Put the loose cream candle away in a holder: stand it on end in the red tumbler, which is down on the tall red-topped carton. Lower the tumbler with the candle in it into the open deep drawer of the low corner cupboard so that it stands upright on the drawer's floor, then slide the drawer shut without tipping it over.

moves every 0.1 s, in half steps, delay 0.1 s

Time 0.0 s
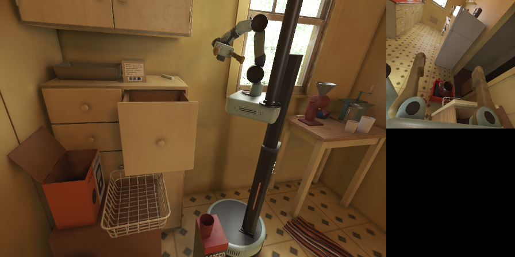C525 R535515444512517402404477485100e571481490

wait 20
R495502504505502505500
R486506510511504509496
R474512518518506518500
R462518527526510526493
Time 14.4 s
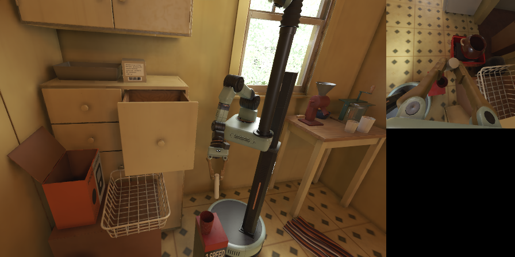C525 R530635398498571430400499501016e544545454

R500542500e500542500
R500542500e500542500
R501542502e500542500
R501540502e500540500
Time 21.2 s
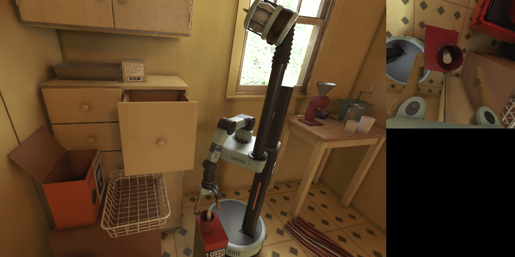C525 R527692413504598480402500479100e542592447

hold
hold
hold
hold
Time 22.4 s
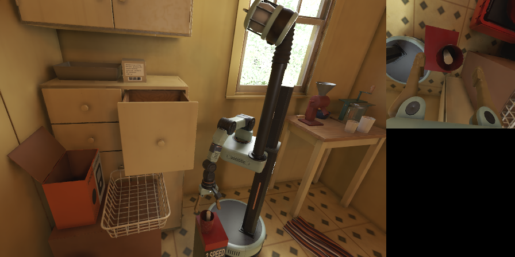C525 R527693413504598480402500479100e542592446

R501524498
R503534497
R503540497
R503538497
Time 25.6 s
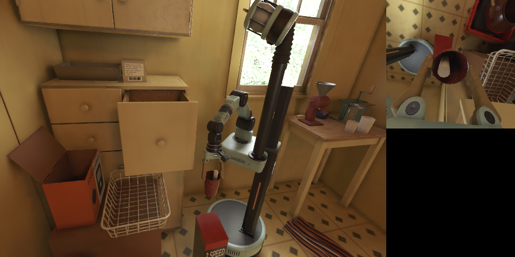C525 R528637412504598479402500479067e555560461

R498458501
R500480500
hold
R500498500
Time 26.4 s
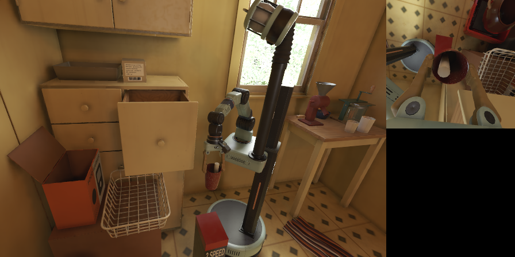C525 R528631412504598480402500479067e556559462

R500478500e500478500
R500470500e499468498
R500460500e500462500
R501452502e502456501
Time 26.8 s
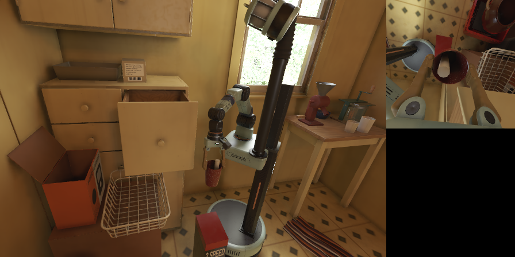C525 R528625412504598479402500479067e556553462

R501446502e502456501
R500450500e502458499
R500458500e500458500
R502458499e500458500
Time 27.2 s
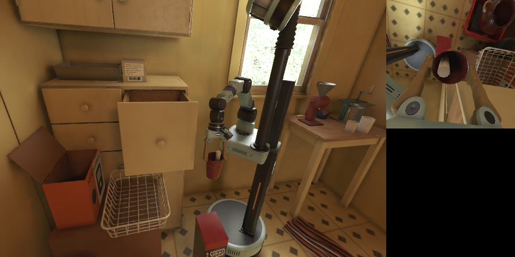C525 R528615412504598480402500479067e556543462

R502458499e500458500
R501456502e500458500
R501458502e500458500
R501458502e500458500
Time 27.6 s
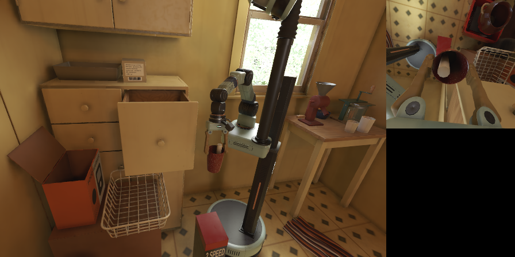C525 R528606412504598479402500479067e556535462

R500458500e500458500
R500456500e500458500
R500458500e500458500
R501456502e500458500
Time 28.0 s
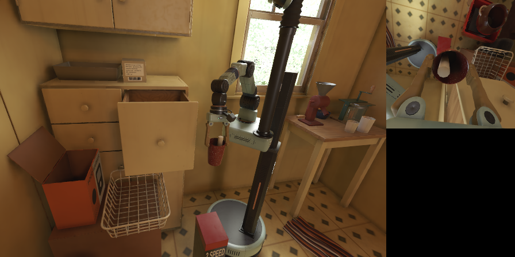C525 R528597412504598479402500479067e556526462

R501458502e500458500
R500460500e500458500
R500458500e499458498
R500456500e500458500
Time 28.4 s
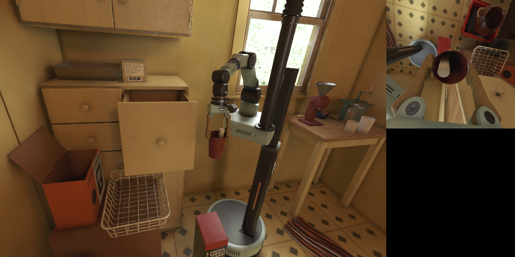C525 R528588412504598480402500479067e556517462

R501456502e500458500
R501458502e500458500
R501456502e500458500
R500458500e500458500
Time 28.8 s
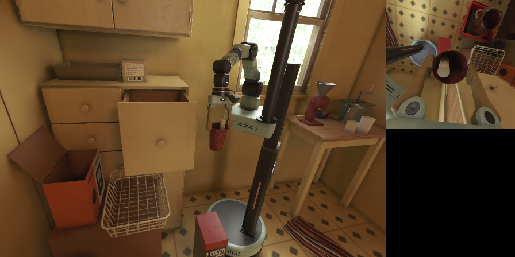C525 R528579412504598480402500479067e556508462

R500458500e500458500
R502456499e500458500
R502458501e500458500
R501462502e500458500
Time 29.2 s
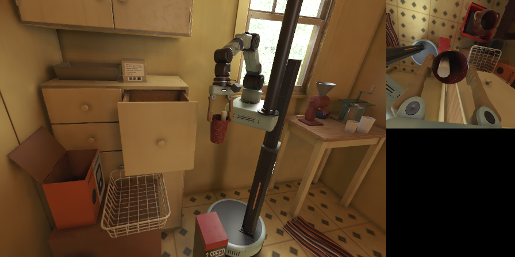C525 R528570412504598480402500479067e556499462

R501468502e498460499
R500476500e499468498
R500486500e499482498
hold
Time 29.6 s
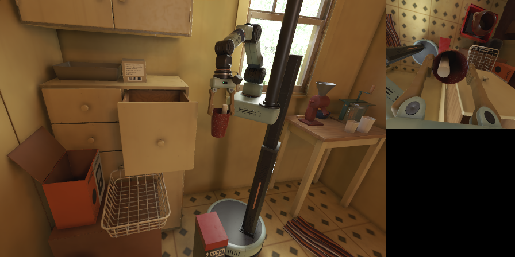C525 R528565412504598480402500479067e555492462

hold
R499486504500504500500
R496474509500506500500
R490456517500512500500
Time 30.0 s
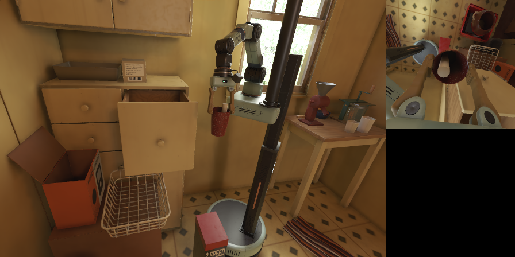C525 R527563412504598480402500481067e556491463

R482440526500518500500
R473422539500528500500
R464414550500534500500
R451416562502540499500
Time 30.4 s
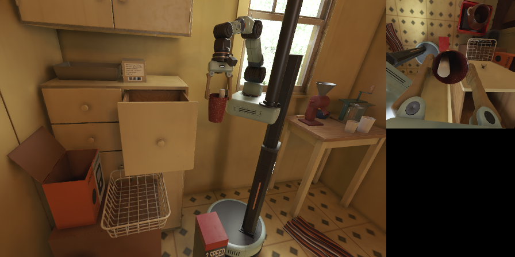C525 R522548420500598478400500500067e558488469

R441424571502542499500
R432442575502544501500
R422460578502546501500
R414482580502546501500
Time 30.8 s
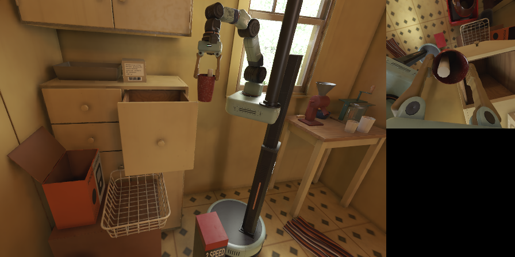C525 R508535435494598480405501531067e553488474

R411500581501544502500
R410516579501542502500
R413526576502538501500
R427530564502532501500
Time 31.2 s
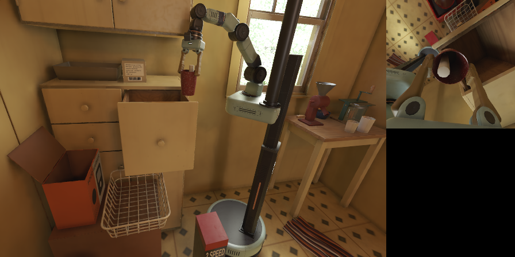C525 R490537451489598483418501558067e543494477

R444530551501526502500
R462522536501516502500
R477516521501510502500
R488508510
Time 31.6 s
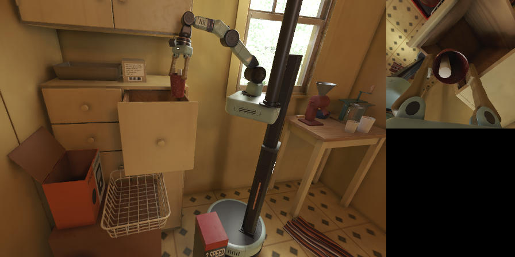C525 R481542459486598484427500568067e537499479

R497502503
hold
hold
hold
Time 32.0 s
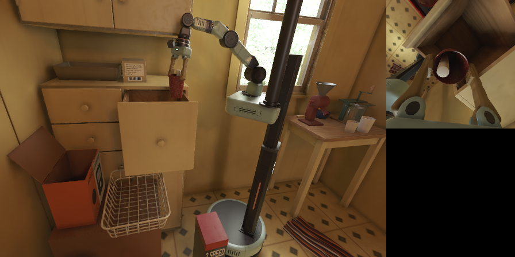C525 R480543460485598485427500569067e537499479

hold
R498510501
R498524499
R493546498
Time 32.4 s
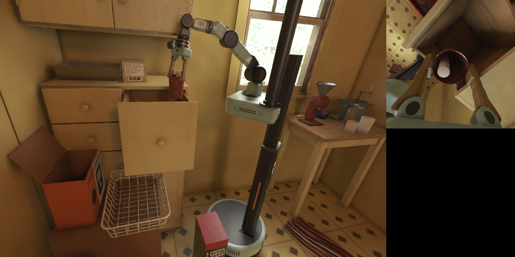C525 R480545460485598485427500569067e537499479

R491568496
R489592497
R489608497
R489616497
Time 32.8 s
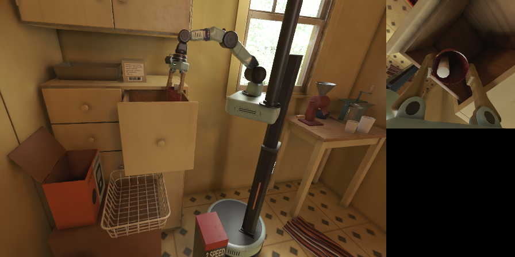C525 R477564459486598485427500569067e535501479

R489618497
R487618497
R486616496
R486616496
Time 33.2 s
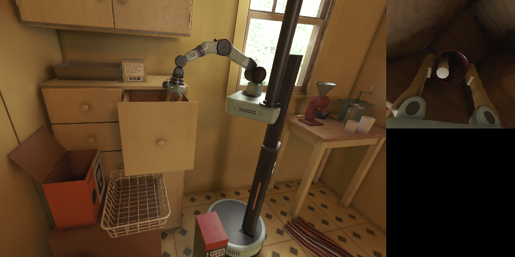C525 R474589458486598485427500569067e528511477

R486616496
R487612497
R489602497
R493584498
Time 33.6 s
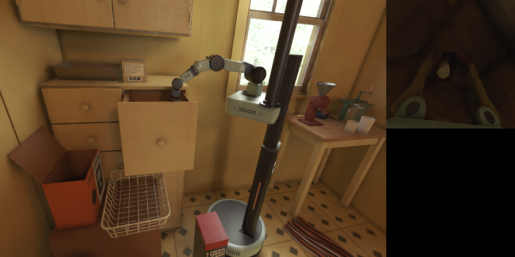C525 R472613457486598485427500569067e523529476

R496566499
R498544501
R500526500
R500514500
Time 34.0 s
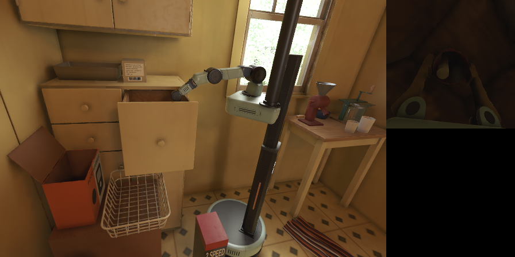C525 R471624457485598485427500569067e523540476

R500508500500500500528
hold
hold
hold
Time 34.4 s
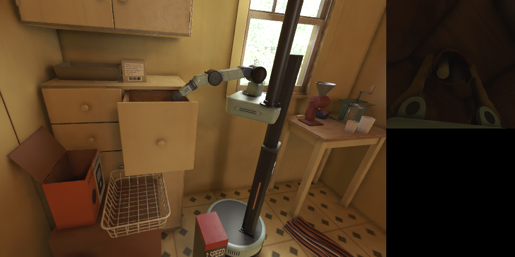C525 R471624457486598485427500569081e523542476

hold
hold
hold
hold
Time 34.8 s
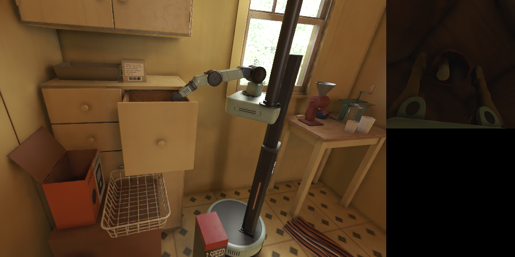C525 R471625457485598485427500569095e523542476

hold
hold
hold
hold
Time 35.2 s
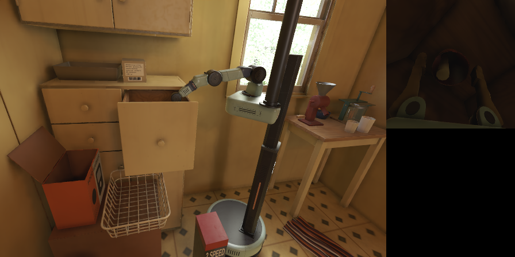C525 R471625457485598485427500569095e523542476

hold
R498486499
R498468499
R498442501
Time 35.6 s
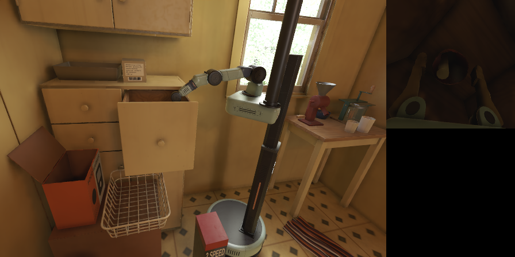C525 R471622457485598485427500569095e523539476

R498416501
R500392500
R502378499
R504372499502498499500
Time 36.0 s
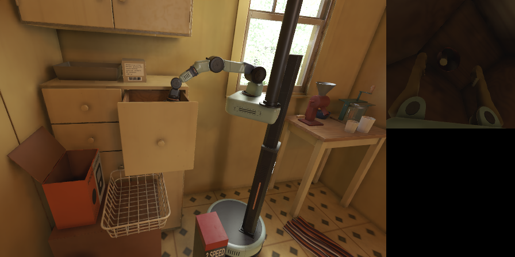C525 R470600457485598485427500569095e525522476

R505372496504496499492
R511376489509488502500
R517380481516478506479
R526390466526468509500
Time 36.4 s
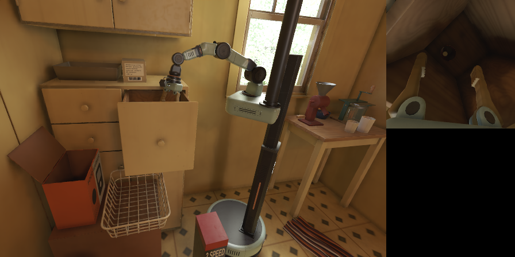C525 R472574454483598490422493562093e531508475

R535404453530462512467
R540422441533458516500
R543438432533456516486
R543460425533454516500
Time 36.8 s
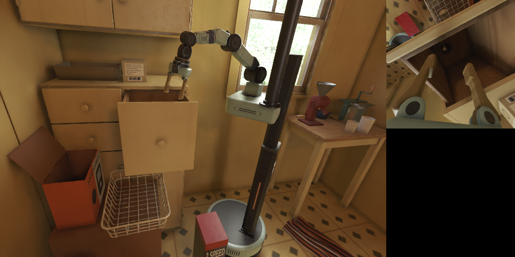C525 R480556443473596506410473533047e540502466

R543480425533454516485
R541500430533456516500
R536516436535456515486
R531534448537458513500
